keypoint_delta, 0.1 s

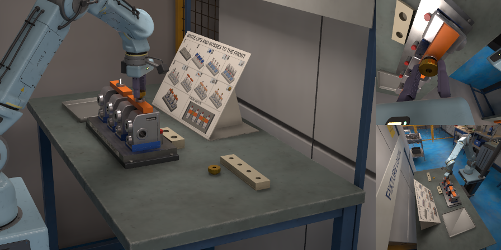R -144 519 1738, 0 100 0, -34 0 -94, 33. Base. Camera 707, 0 33 94, 100 0 0

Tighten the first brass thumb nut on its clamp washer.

R494501505498500464502500534
